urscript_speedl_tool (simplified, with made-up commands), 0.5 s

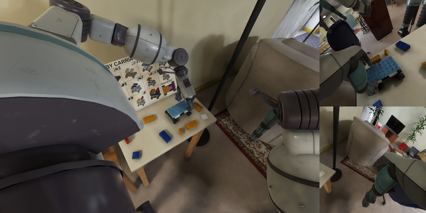R 381 456 245, 0 100 0, 85 0 52, 119, tips 21 -14 152, 30 130 154, 6 130 155. L 132 634 487, 2 100 -2, -53 2 84, 38, tips 20 -17 143, 23 -96 144, 8 -56 79. Base. Head 58 53. Camera 1456, 0 80 60, 100 0 0

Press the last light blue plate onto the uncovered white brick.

right: speedl(in_tool([0.000, 0.000, 0.000, 0.00, 0.00, 0.00]), a=5)
right: rq_move(0)
right: set_thumb([0.000, 0.000, 0.000])
right: set_index([0.000, 0.000, 0.000])
right: set_middle([0.000, 0.000, 0.000])
left: speedl(in_tool([0.001, 0.000, -0.014, 0.00, 0.00, 0.00]), a=5)
left: rq_move(175)
left: set_thumb([0.002, -0.003, 0.000])
left: set_index([0.000, 0.000, 0.000])
left: set_middle([0.000, 0.002, 0.020])
set_base([0.000, 0.000, 0.000])
set_head([0.00, 0.00])
